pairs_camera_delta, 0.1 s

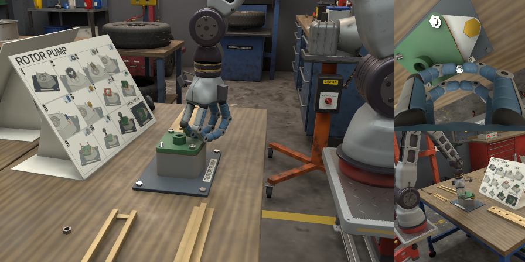R 21 19 910, -2 94 34, 69 -24 68, 9, tips 18 -12 130, 18 13 131, -18 7 129, -18 -8 129. Base. Camera 405, 1 -94 -34

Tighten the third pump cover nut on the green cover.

position x=+1 y=+1 z=-4 rotation rx=+0.0 ry=+5.6 rz=+2.1 grip=-2 thumb thumb_x=+0 thumb_y=+1 thumb_z=+0 index index_x=+0 index_y=-1 index_z=+0 middle middle_x=+0 middle_y=-1 middle_z=+0 ring ring_x=+0 ring_y=+1 ring_z=-1
